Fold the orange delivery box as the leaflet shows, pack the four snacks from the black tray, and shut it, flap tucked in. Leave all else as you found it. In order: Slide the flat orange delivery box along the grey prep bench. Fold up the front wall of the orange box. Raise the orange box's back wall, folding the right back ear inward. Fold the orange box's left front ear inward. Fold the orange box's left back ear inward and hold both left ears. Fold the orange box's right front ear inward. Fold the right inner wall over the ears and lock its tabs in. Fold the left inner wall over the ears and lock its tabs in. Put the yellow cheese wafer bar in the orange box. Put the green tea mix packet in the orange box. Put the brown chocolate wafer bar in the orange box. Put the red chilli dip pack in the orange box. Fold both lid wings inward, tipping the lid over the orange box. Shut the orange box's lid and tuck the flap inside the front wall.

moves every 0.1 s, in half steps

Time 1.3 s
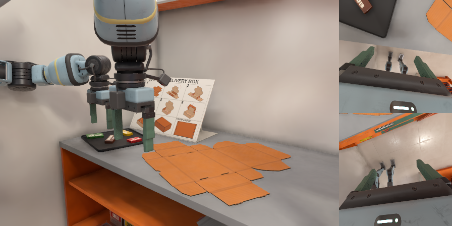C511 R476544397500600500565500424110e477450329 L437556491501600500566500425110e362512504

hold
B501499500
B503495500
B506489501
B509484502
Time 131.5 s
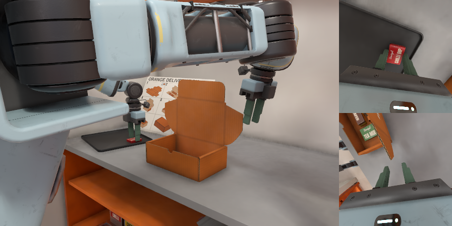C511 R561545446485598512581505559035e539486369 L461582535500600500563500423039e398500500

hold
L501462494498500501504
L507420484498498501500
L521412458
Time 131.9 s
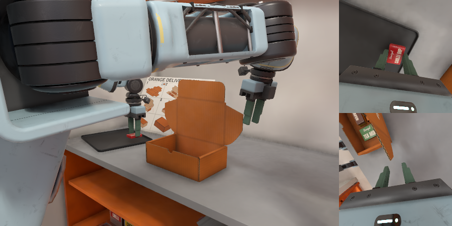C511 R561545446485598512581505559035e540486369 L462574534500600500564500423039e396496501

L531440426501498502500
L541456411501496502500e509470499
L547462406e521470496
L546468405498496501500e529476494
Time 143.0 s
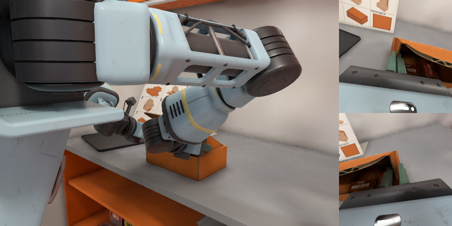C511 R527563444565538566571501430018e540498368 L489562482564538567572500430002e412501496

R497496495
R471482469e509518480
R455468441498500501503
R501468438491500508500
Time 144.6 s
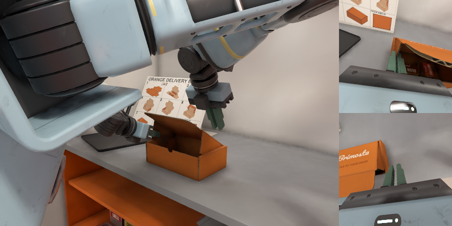C511 R533542429529591529571500429009e546468346 L489562482564538567572500430002e412501496

R482472509474500526492
R476474518477500524500
R466478533478502521500
R454486555487502513500e469494574
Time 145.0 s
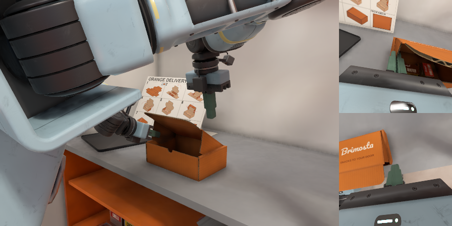C511 R528536434512599512571500429000e543467355 L489562482564538567572500430002e412501496

R443496571496500505500e460496582
R434510572
R429520564
R441530537
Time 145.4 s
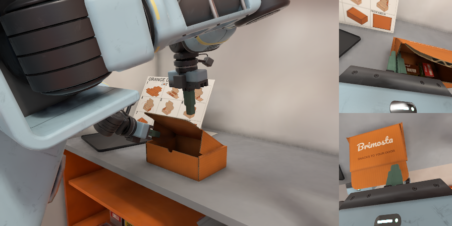C511 R513538449509599509571500429000e534468373 L489562482564538567572500430002e412501496

R460530511 L500500500500500500516
R480520498
hold
R498502501
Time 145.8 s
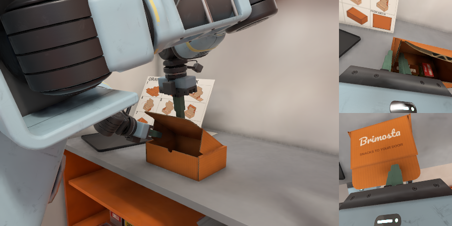C511 R508542450510599510570500429000e532470376 L489562482564538567572500430018e412501496

L495498496
L469482473
L442468456498500501503
L438466499492502510500e446462522
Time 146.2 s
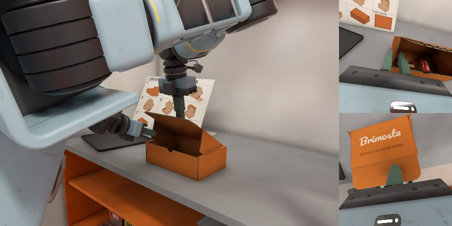C511 R508542450509599510571500429000e532470376 L483558477564538566572500430018e410501497

L450472560483502518507e395442533
Re499494498 L456474587478500521500
R500502500 L459474585476502522520
R494512494 L482480558476506522500
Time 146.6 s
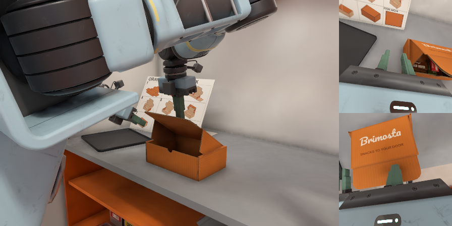C511 R508542450509599510571501429000e532470376 L472552492558557558571500429038e385487502

R491524489 L507488533477508519513
R493528488 L519488526477510519500
R493530488 L519488526477512519513
R491532489 L519488526477512519500
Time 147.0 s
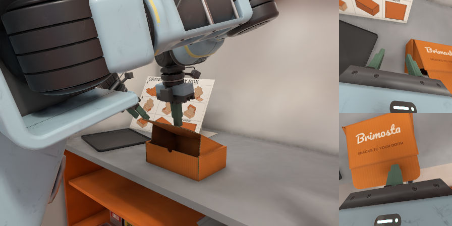C511 R506547448509599510570500429000e532472376 L474550498553572545566498425058e380479501

R491530489 L518490524475510520513e508484497
R492530491e499510506 L517490523475510520500
R493532493e497508507 L517488523477512519512
R491530494 L518484524477512519500
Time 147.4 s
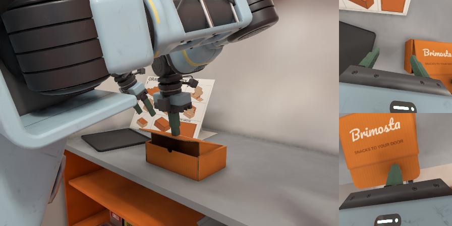C511 R504554446510599510570500429000e532474377 L479547504543587524559493420090e383475500

R493532493 L516490521478510518500
R496518498 L509492511486506511500
hold
L500500500
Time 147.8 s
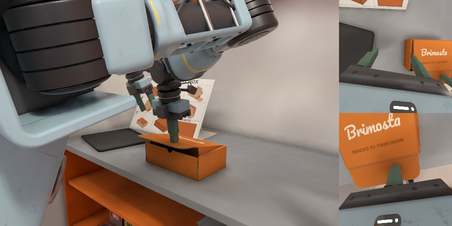C511 R503558445510599510570500429000e533476377 L481545507536593512556489418090e387474500

hold
L500500500
L507502496500502500505
R500502500 L539510475491506501500
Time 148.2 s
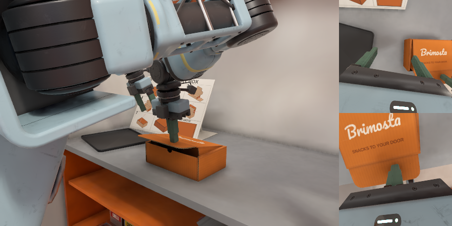C511 R503558445510599510570500429000e532476377 L482545506536593511555488417095e387474500

R500504500 L574518453484510501504
L591522442481512503500e591518487
R502504499 L594522443481512503504e599522480
R502504499 L592520444481512503500e596534475
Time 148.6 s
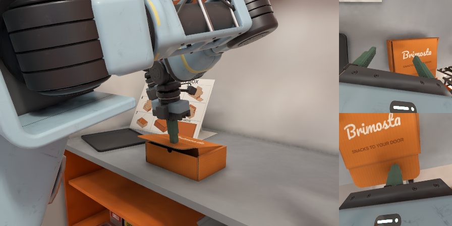C511 R503559445509599510570500429000e533477377 L502550494534594494548477415102e406478498

R500504500 L591520442479512501504e592540470
R500506500 L591522442479512501500e591544461
R500504500 L590524443482512502504e595550452
R500504500 L582532450484512501500e590554443
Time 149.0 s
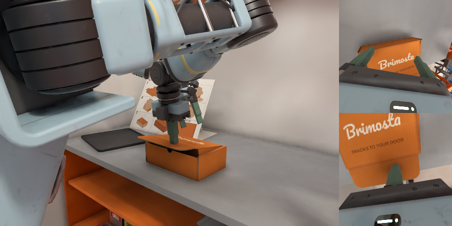C511 R503559445510599510570500429000e533477377 L522555482531592477541465416110e427488489

L569548456484510501500e584560438
R500504500 L540560473489506502500e554554451
R500504500 L511568491e523546476
R499504498 L497560499e500532493
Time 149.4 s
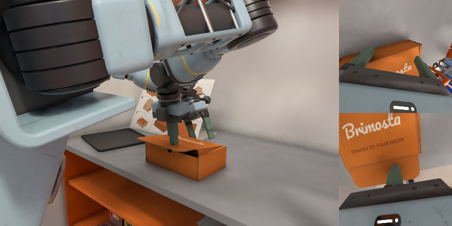C511 R503560445509599510570500429000e533477377 L529567477528591469538460417110e440500479

L493542497502498496500
R500502500 L496520498
hold
L497512499
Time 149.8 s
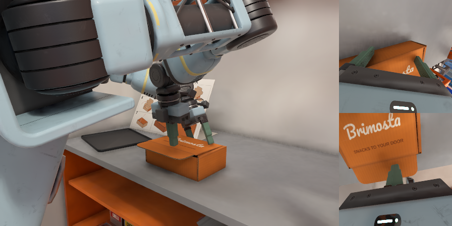C511 R503561445510599510570500429000e533478377 L528571477531590469538459417110e438502480

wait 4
R500498500
hold
hold
hold
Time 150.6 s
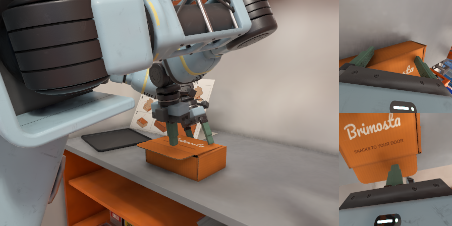C511 R502560445510599510570500429000e533477377 L528571476531590469537458417110e438503480

R480518480491498508500
R463536460484498515500 L496508500
R471548469487500513500 L496506500
R487552487493500507500e496530509 L494504502
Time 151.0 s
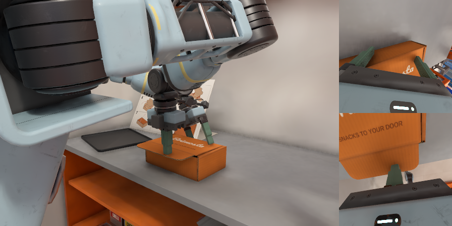C511 R497567439502600502571500429000e533483378 L528572476531590469538459417110e438502480

R496554498495500503500 L496502500
R498558497 L497502502
R498564497 L498502504
R503558501 L499498503
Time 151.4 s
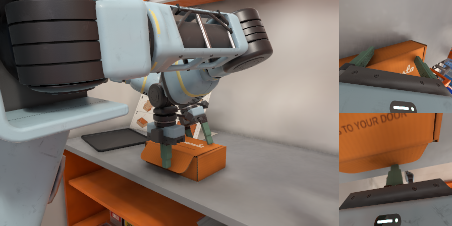C511 R497576439501600500571500429000e532489380 L528571476531590469538459417110e438502480

R509528506 L499494503
R516486518 L500488500
R518464522 L498486497
R517458520e501472497 L498488494
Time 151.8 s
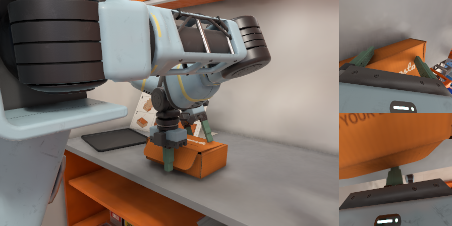C511 R498578441500600499571499430000e532491380 L528569477531591471537460416110e437501481

R517458515e501470497 L498488494
R514456515 L500488496
R511456514 L498490497
R509458511 L498492497
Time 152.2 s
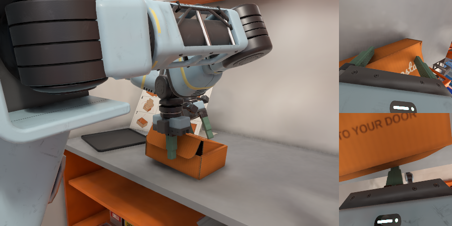C511 R501570443500600499571499430000e532485380 L528566477531590470537460416110e437499481

R507472507 L497496495
hold
hold
hold
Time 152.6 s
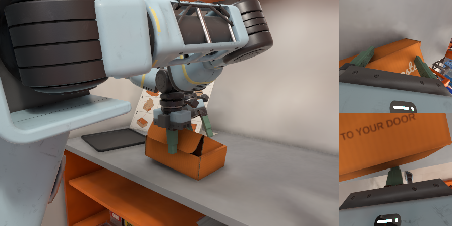C511 R501567443500600499571499430000e532484379 L528565477531590470537459417110e437499482

R505492504502498499500 L499506498495498496500
R505490504 L501510497488496489500
R506488506502496499500 L499510498484496486500
R505488504 L501508497484496486500
